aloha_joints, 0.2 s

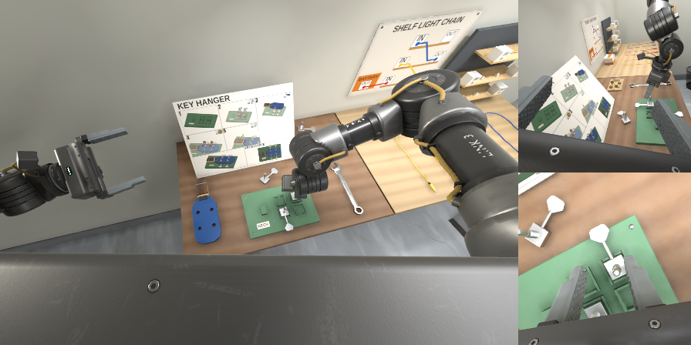R joints 78 13 -119 115 -71 -44 13, 434 -122 94, 36 0 -93, 0 -100 0, 42. L joints -30 58 23 130 -32 28 -147, 379 295 356, 47 -88 -7, -83 -41 -39, 110. Torso joints 885. Base. Camera 116 0 744, 50 1 -87, 1 -100 0
[-0.523, 1.013, 0.408, 2.264, -0.558, 0.488, -2.565, 1.00, 1.367, 0.221, -2.074, 2.006, -1.231, -0.770, 0.228, 0.38, 0.885, 0.000, 0.000, 0.000]

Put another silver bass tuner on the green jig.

[-0.521, 1.014, 0.408, 2.264, -0.558, 0.487, -2.563, 1.00, 1.426, 0.125, -2.077, 1.909, -1.193, -0.660, 0.219, 0.38, 0.884, 0.000, 0.000, 0.000]
